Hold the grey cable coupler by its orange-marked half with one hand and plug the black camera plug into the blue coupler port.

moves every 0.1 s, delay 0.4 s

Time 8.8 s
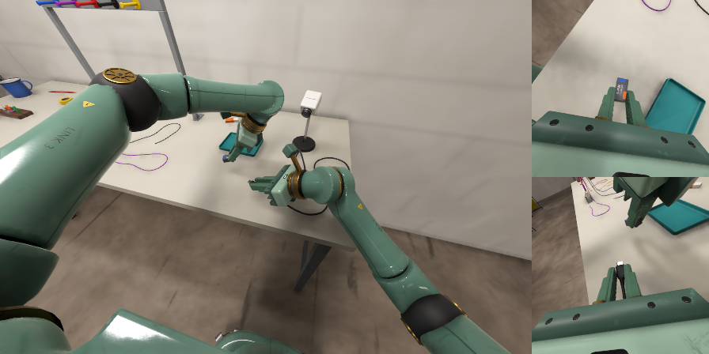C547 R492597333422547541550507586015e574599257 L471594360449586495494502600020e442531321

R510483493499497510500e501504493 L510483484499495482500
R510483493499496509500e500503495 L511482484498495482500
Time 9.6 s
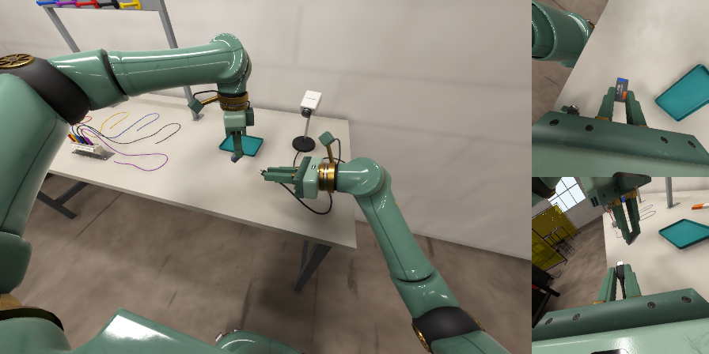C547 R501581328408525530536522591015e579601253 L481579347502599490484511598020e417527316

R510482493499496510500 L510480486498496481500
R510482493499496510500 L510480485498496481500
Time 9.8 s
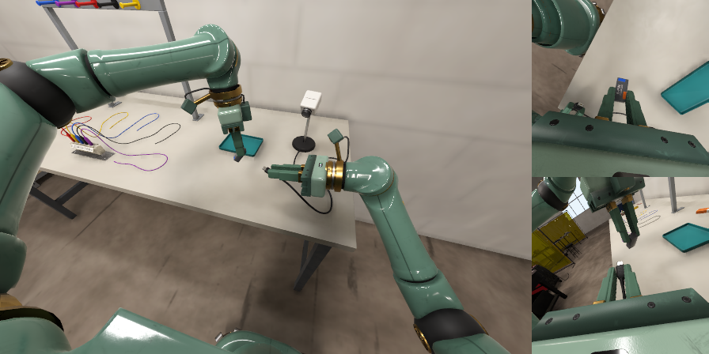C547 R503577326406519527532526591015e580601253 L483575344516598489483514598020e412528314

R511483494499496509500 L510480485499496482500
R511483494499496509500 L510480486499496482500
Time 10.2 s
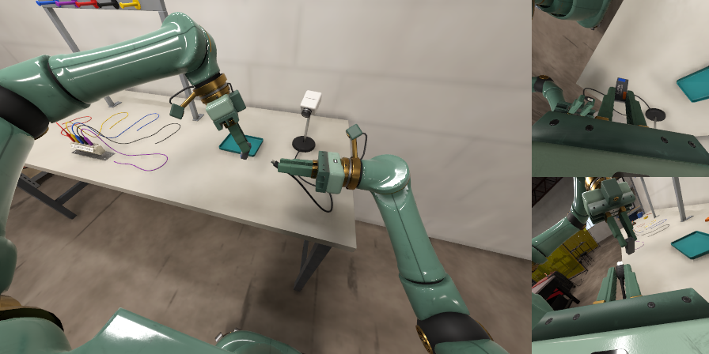C547 R508570324403505522523531592015e580601251 L488567338543590489481521596020e402531310

R512482494499497509500 L509479486499496482500
R511483494499496509500e493503500 L509478486499496482500
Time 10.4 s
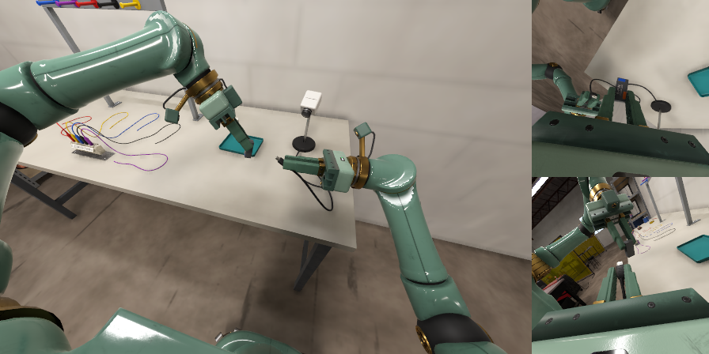C547 R510566323402499520518533592015e580602251 L490563335555583490481524595020e398533307

R511483494499496509500 L509478486498496482500
R510483494498496510500 L508478486498496482500
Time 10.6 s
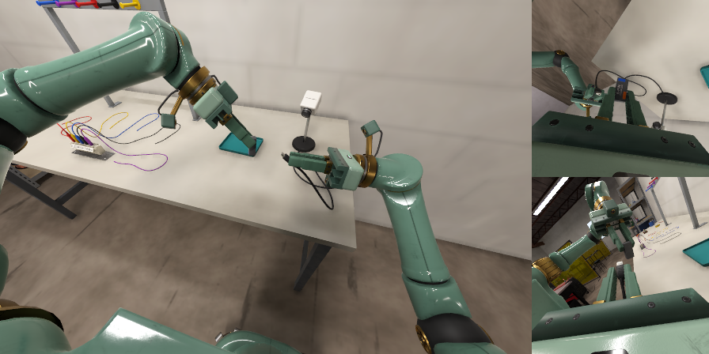C547 R513562322402492517513536593015e580602251 L492558332566575492481527594020e394535305

R508484494499496510500 L508478486499496482500
R503486494499497509500 L509478487499496482500
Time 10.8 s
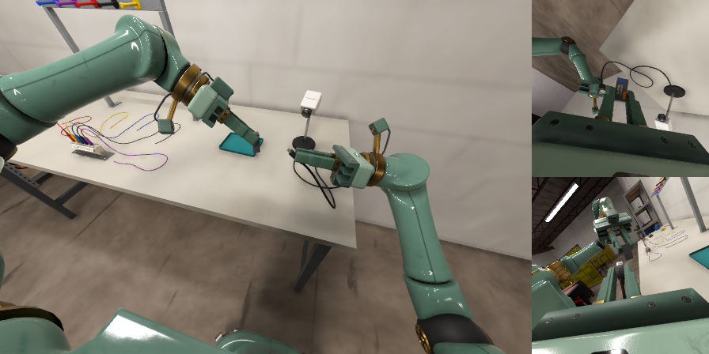C547 R516558320402486514508537592015e580602251 L494554329575565494482530594020e390537302

R496490495499497508500 L513480490499496482500
R491494495499497507500 L518483493499496483500
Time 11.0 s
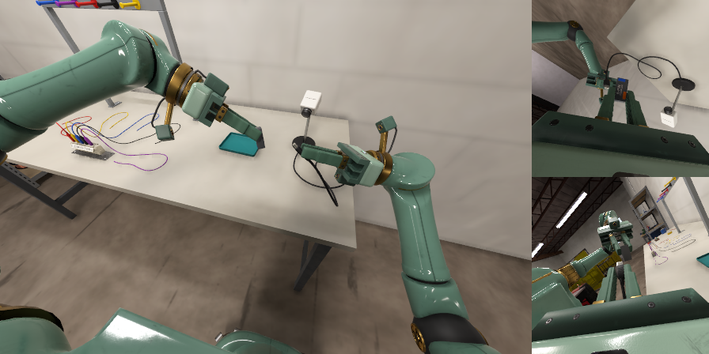C547 R518555319403479512503538592015e578602251 L496549326584555496483533593020e387538299

R491497497499498505500 L517489496499497488500
R494498498 L512495499499499494500e504501505
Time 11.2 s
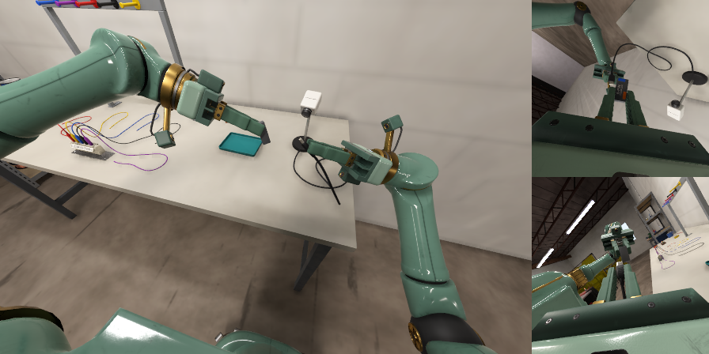C547 R520551318404472509497539592015e577603251 L498544323590543498485536592020e385540296

L507499500500500497500
R499500499
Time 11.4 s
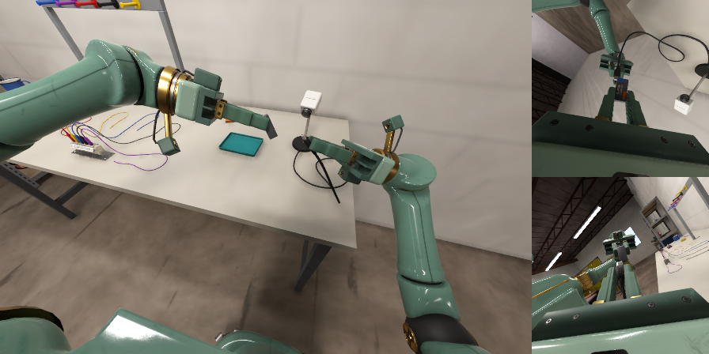C547 R519549317406466507493540591015e575604251 L501539321595530501487538591020e383542295

hold
hold
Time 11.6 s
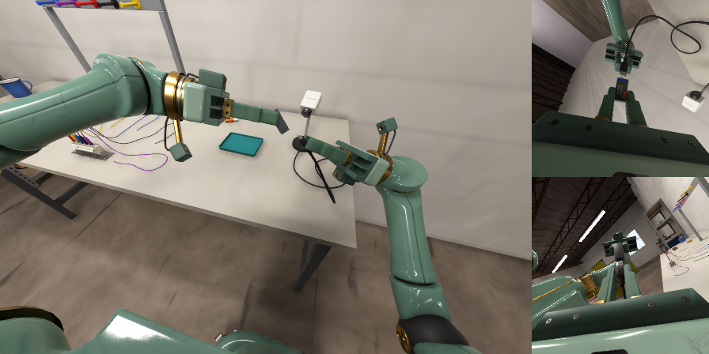C547 R517548316407462506490540591015e572604250 L505537320598521503489540591020e385543296

hold
hold
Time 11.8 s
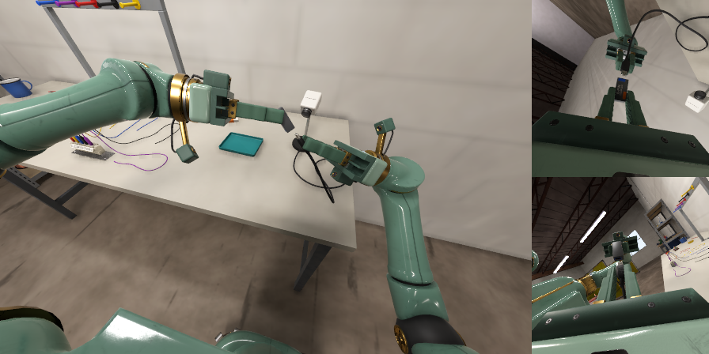C547 R517548316408462506489540591015e571604250 L506537320598519503490540591020e385543297

hold
hold
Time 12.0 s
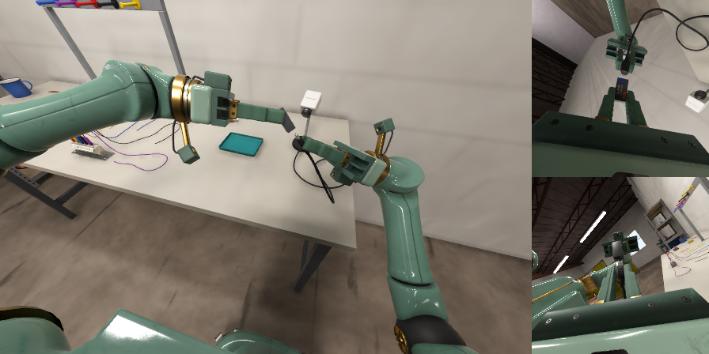C547 R517548316408462506489540591015e571605250 L506537320598518503490540591020e385543297

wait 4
R498498499
R496497499
R495497498
R496497498
R497497499
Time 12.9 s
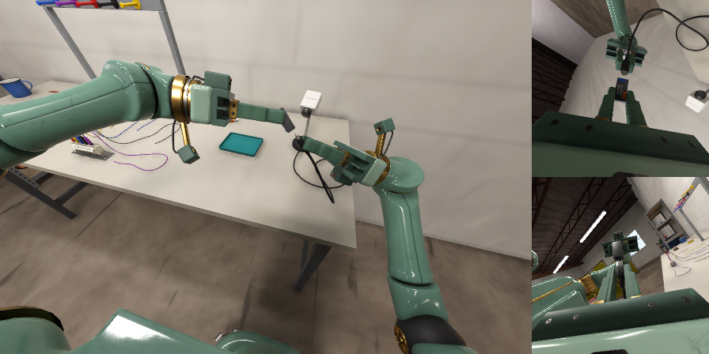C547 R516548316408462506489541591015e571605250 L506537320598518503490540591020e385543297

R497496500
R497496501
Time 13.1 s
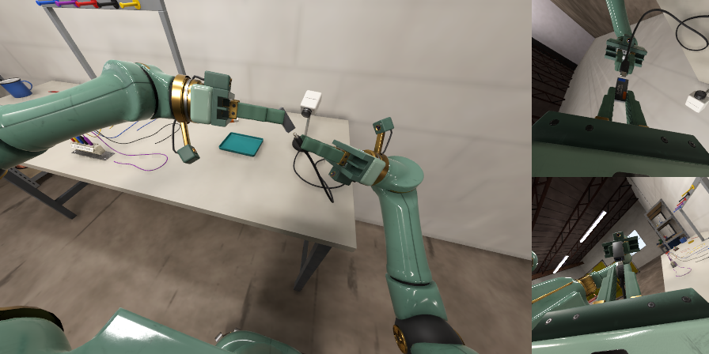C547 R515547316408462506489540591015e571605250 L506537320598518503490540591020e385543297

R497496501
R497495501 L501500499
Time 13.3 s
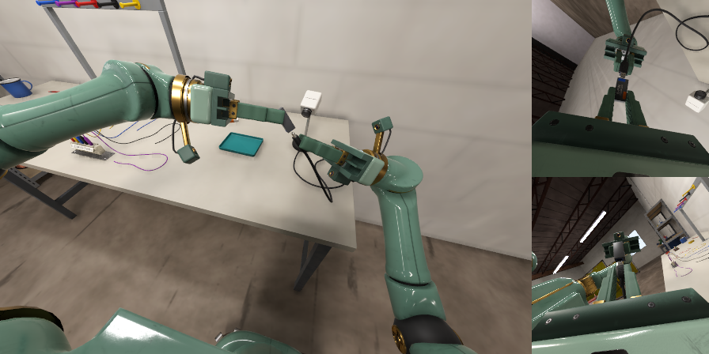C547 R515547316408462506489541591015e571605250 L506537320598518503490540591020e385543297

R496495501 L502501498
R495494501 L502503498
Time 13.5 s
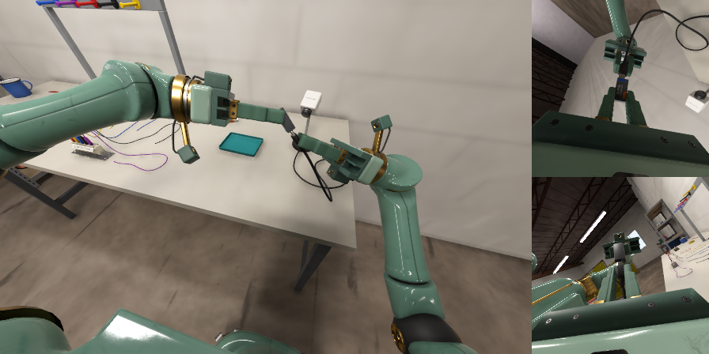C547 R514546316408462506489540591015e570604251 L506537320598519503490540591020e385543297

R494493502 L503504497
R494493502 L505505497
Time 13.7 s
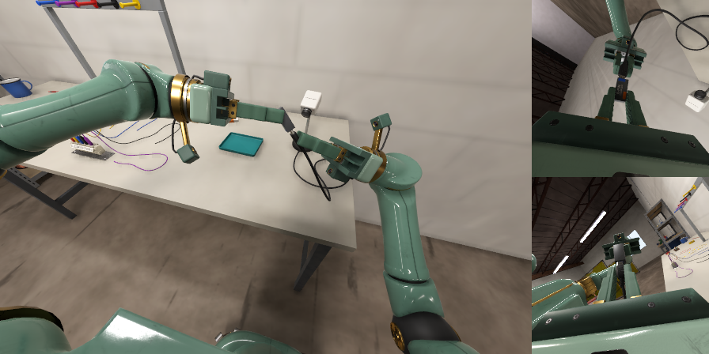C547 R514546316408462506489541591015e570604252 L506536320598518503490540591020e385543297

R494493501 L506506496
R495494500
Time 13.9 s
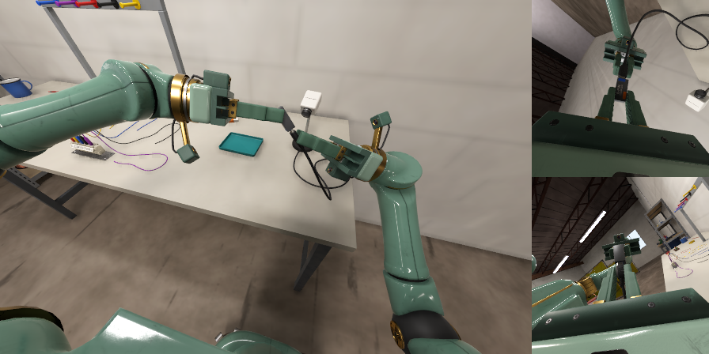C547 R513545316407463506489541591015e570604252 L506536320598518503489540591020e385543297

hold
L505506496
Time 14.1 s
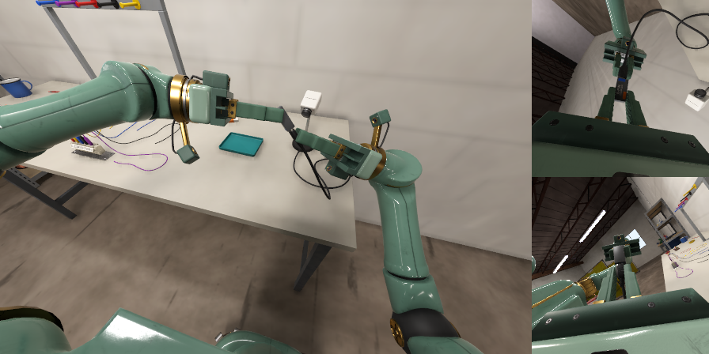C547 R513544317407463506489541591015e570603253 L506537320598517504489540591020e385543297

hold
hold
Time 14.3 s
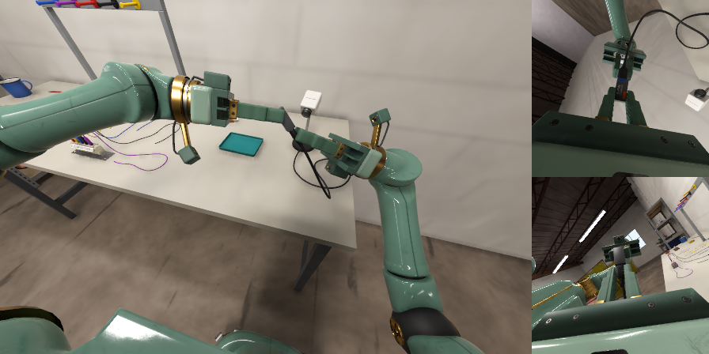C547 R513544317407463506489541591015e570603253 L506536321598517504489540591020e385543297

R496496500 L503504497
R497497499 L502502498
R499499499 L501500499
R500501498 L500498499
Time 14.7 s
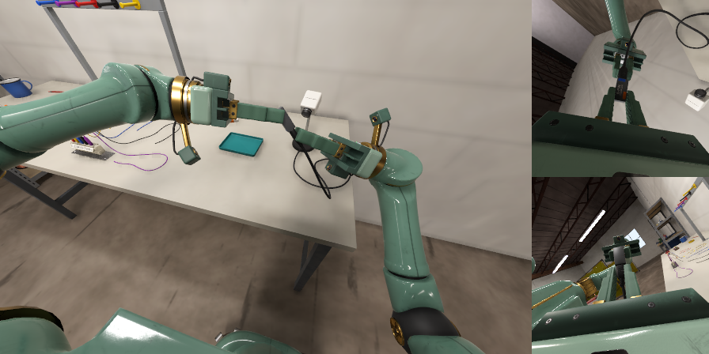C547 R513544317407463506490541591015e570603253 L506537320598517504489540591020e385543297

hold
hold
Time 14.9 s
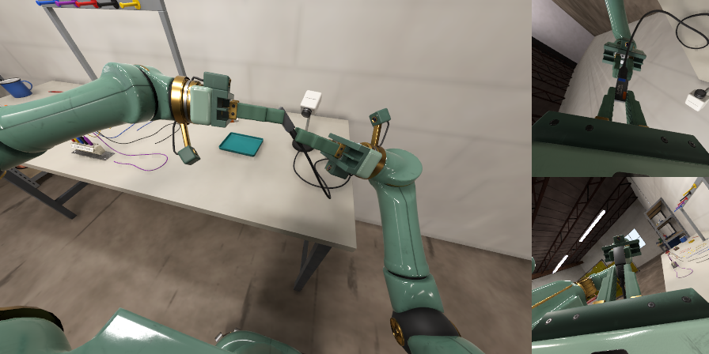C547 R513544317407463506490541591015e570603253 L506537320598518504489540591020e385543297

hold
R500500500500500500535
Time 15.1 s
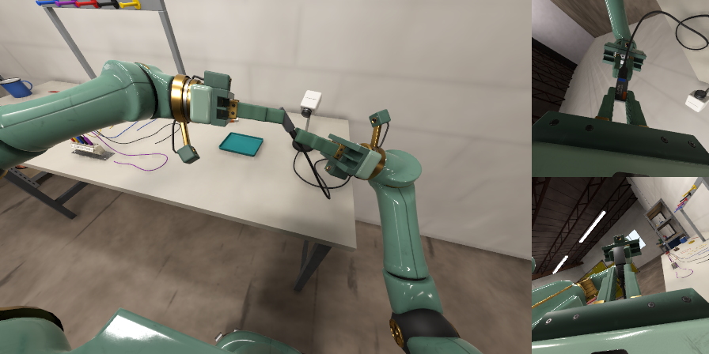C547 R513544317407463506490541591015e570603253 L506537320598519503490540591020e385543297

R500499500
hold
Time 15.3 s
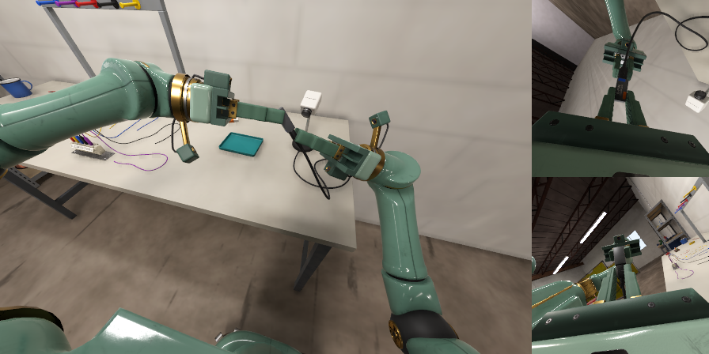C547 R513544317408462506489541591015e569604252 L506537320598519503490540591020e386543297

R502499500
R512497501
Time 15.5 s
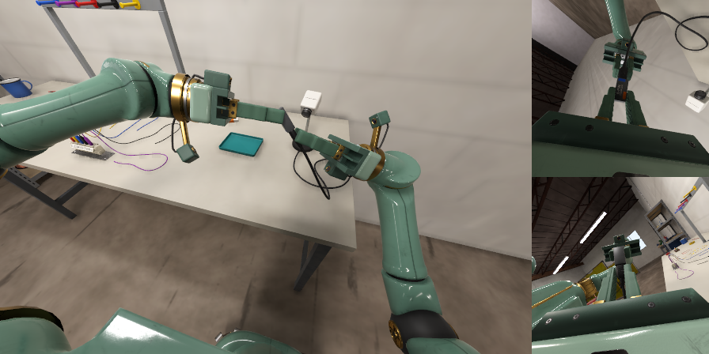C547 R513544317408462506489541591018e569604252 L506536320598519503490540591020e386543297

R524495504
R538496505501500499500e520492504
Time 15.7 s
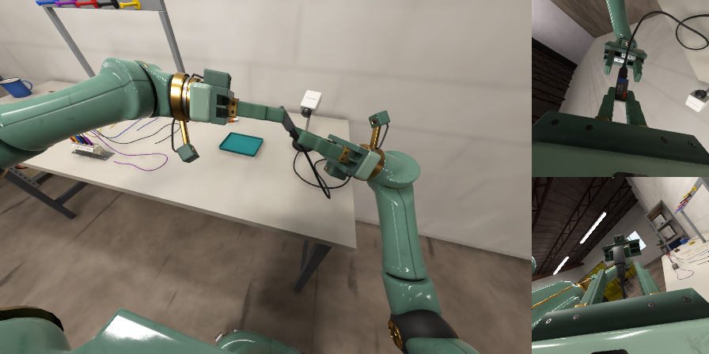C547 R513544317408462506489541591050e569604252 L506536320598518503490540591020e385543297

R544498504501500498500e524491503
R529499502
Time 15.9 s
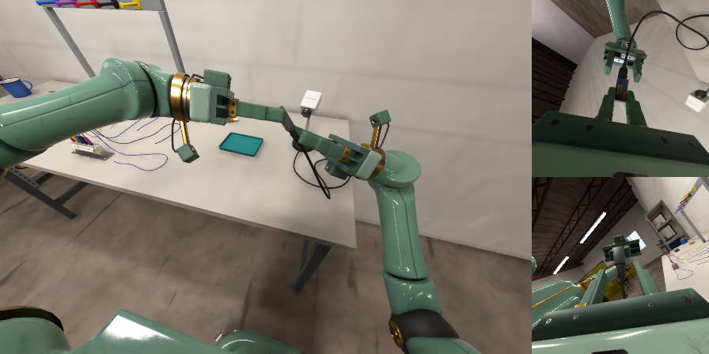C547 R514544317408462506489541591050e569604253 L506536320598518503490540591020e386543297

R510498500
R500499500
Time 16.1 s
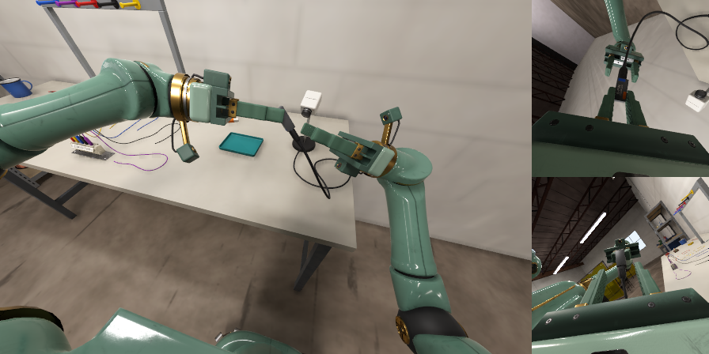C547 R520543318408462506489541591050e573602253 L506536320598518503490540591020e385543297

hold
hold
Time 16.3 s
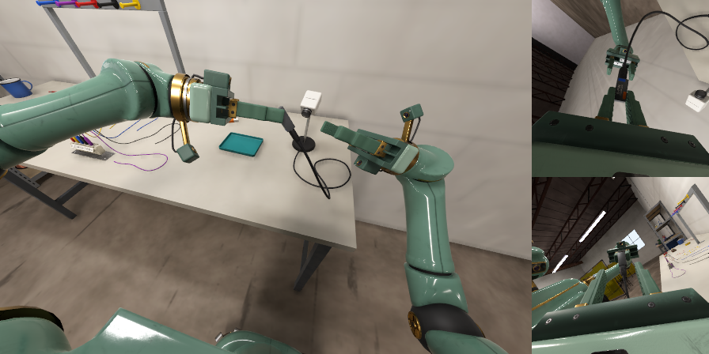C547 R530543319407463506490540591050e578601254 L506536320598519503490540591020e385543297

R504499500500501500500 L500502499503502501500
R508500500 L500504498507505503500
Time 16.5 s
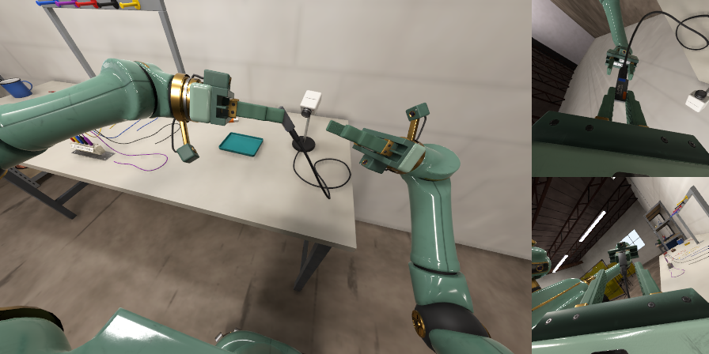C547 R530543319407463506490540591050e579600254 L506536320598519503490540591020e385543297

R508501499500501497500 L501506498512507504500
R506501498500502495500 L501508498515509505500
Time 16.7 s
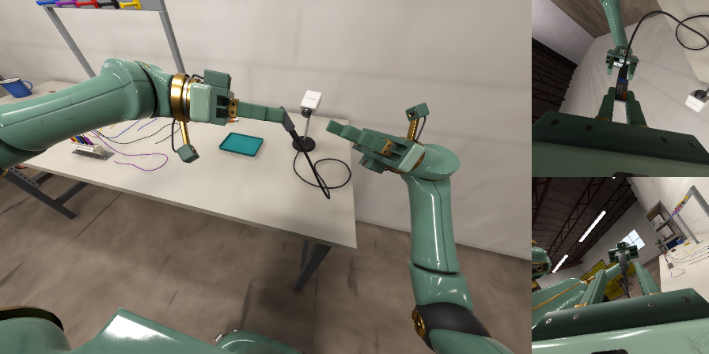C547 R530543319407463506490540591050e579600254 L506536320598519503490540591020e385543297

R503501497500503494500 L501509497515510505500
R502501497500503494500 L501510497515510505500
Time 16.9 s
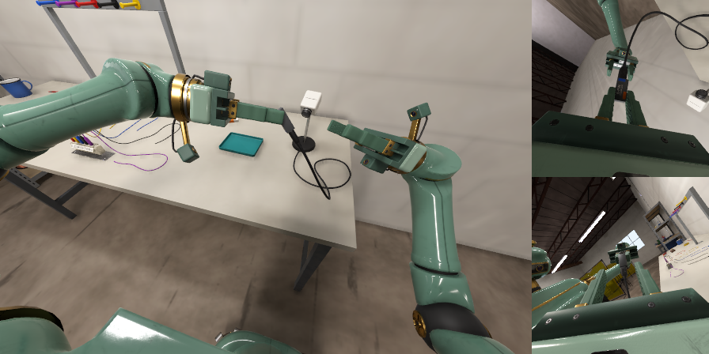C547 R532543320407463507491540591050e580600254 L506537320598520501491537592020e386543297

R501501497501502494500 L501510497516509505500
R501502498501503493500 L501509498516509505500
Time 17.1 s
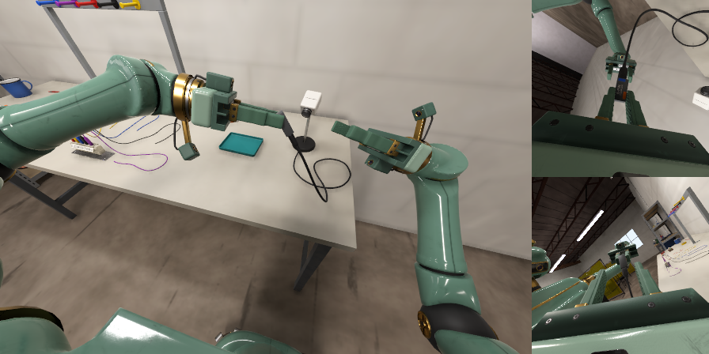C547 R533543319406466508493540591050e581599254 L506539320597523498496527596020e387544298

R501502497501503493500 L501510497515510506500
R502501497501502494500 L500510498515510506500
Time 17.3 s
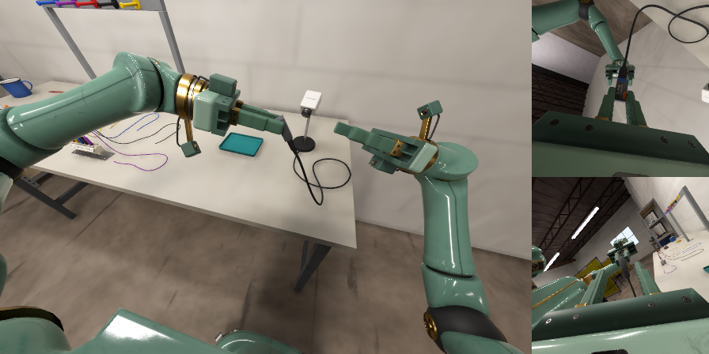C547 R534544319405470510497541591050e584599253 L507541319596528493502516599020e388545300

R502501497501502494500 L500509498516510505500e507497506
R502501497500502494500 L500509498516509505500
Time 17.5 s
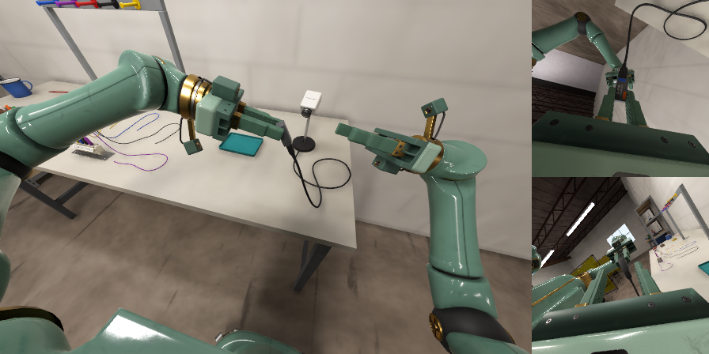C547 R534544318404475511500540592050e586598253 L507543319594533490509504600020e390546301

R502502497500503493500 L501510498516509505500
R501502497501503493500 L501510499516510505500
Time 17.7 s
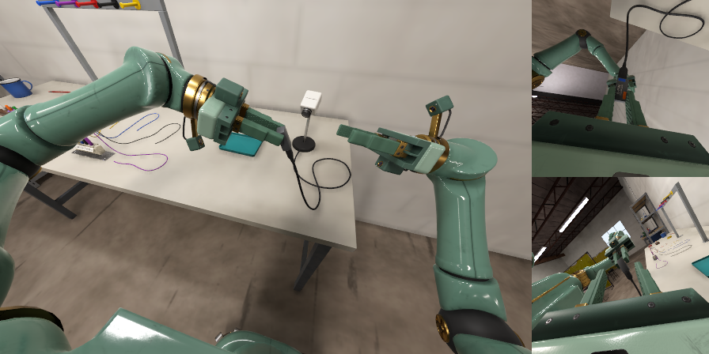C547 R535545318403480514505539592050e588598252 L507546319591538487517493598020e392547302

R502501497501502494500 L500510499515510506500
R502501497501502494500 L500509498515509506500
